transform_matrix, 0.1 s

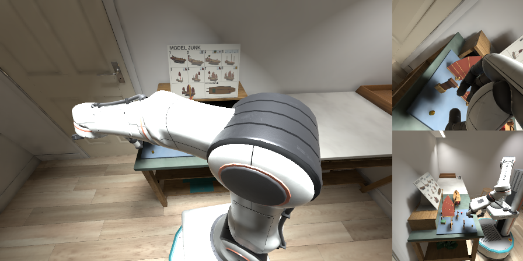R 472 332 138, 2 -24 -97, 100 -4 3, 16, tips 24 39 155, 25 91 157, 9 62 105, -14 57 94, -30 55 85. Base. Head -8 47. Camera 19 147 648, 67 -10 -73, -14 -99 0
matrix: 0.048 0.999 0.015 0.472 0.971 -0.043 -0.236 0.332 -0.235 0.026 -0.972 0.138; gripper: 0.016; thumb: 0.024 0.039 0.155; index: 0.025 0.091 0.157; middle: 0.009 0.062 0.105; ring: -0.014 0.057 0.094; little: -0.030 0.055 0.085
base: 0.000 0.000 0.000
head: -0.140 0.822

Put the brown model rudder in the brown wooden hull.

matrix: 0.051 0.998 0.027 0.499 0.961 -0.041 -0.273 0.328 -0.272 0.039 -0.962 0.141; gripper: 0.013; thumb: 0.024 0.042 0.154; index: 0.025 0.090 0.156; middle: 0.008 0.062 0.105; little: -0.030 0.056 0.085
